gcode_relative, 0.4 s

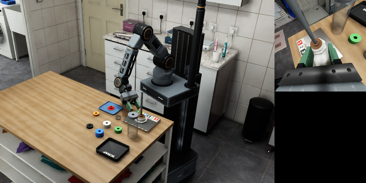R 450 179 85, 10 86 -50, 99 -12 0, 44. Base. Camera 1338 1299 1001, -55 -68 -49, -79 62 3

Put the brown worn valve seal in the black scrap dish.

G91 G1 X-13.2 Y4.8 Z-0.4 A0.2 B0.3 C0.8 S41.1
